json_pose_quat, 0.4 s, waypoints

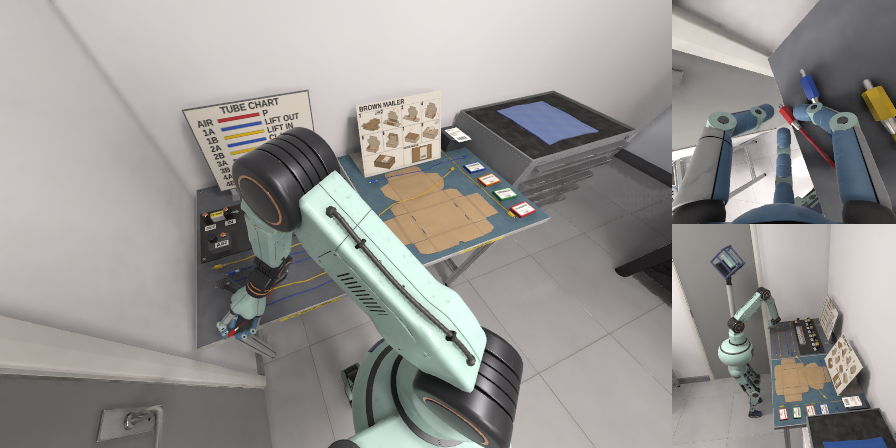R 270 412 20, -31 67 -67, 28 -61 -74, 27, tips 0 -22 147, 18 11 146, -19 10 147. Base. Head -20 53. Camera 38 184 709, 56 -21 -80, -34 -94 0
{"arm": {"position": [0.270, 0.412, 0.020], "rotation": [0.396, -0.893, -0.194, 0.088], "gripper": 0.027, "thumb": [0.000, -0.022, 0.147], "index": [0.018, 0.011, 0.146], "middle": [-0.019, 0.010, 0.147]}, "base": [0.000, 0.000, 0.000], "head": [-0.350, 0.926]}

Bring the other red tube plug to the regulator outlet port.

{"arm": {"position": [0.270, 0.413, 0.017], "rotation": [0.396, -0.893, -0.194, 0.089], "gripper": 0.024, "thumb": [0.000, -0.019, 0.147], "index": [0.017, 0.009, 0.147], "middle": [-0.016, 0.009, 0.147]}}
